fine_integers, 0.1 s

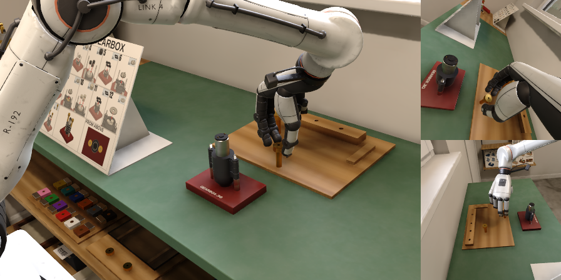R 658 -93 70, 0 1 -100, 33 94 1, 35, tips 22 38 177, 34 95 178, 9 95 178, -14 57 94, -30 55 85. Base. Camera -20 -633 566, 58 65 -49, 71 -70 -8
65815,-9331,7014,-5325,-30913,-157,3505,2161,3826,17674,3395,9459,17846,942,9463,17776,-1377,5683,9385,-3040,5546,8471,0,0,0

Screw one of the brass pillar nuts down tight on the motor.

65833,-9339,6710,-5341,-30945,-157,3495,2174,3804,17677,3394,9419,17848,940,9470,17773,-1381,5673,9385,-2976,5531,8425,-2,2,1
